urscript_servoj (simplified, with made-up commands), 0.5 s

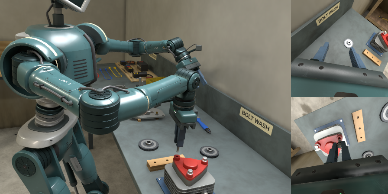R joints 84 35 -83 92 -94 94 -146, 492 -147 167, -2 0 -100, -39 92 1, 12. L joints 67 60 -60 110 -110 60 17, 556 216 249, 61 -36 -71, -51 -86 -1, 60. Torso joints 459. Base. Camera 494 -891 606, -15 92 -37, 98 17 5
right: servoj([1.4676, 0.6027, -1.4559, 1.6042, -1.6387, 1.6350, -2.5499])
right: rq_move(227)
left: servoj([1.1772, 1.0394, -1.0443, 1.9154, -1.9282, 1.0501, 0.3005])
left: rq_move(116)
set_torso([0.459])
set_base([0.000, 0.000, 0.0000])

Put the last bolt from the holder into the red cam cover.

right: servoj([1.4434, 0.6123, -1.4656, 1.6115, -1.6605, 1.6039, -2.5619])
right: rq_move(254)
set_base([0.000, 0.000, 0.0001])
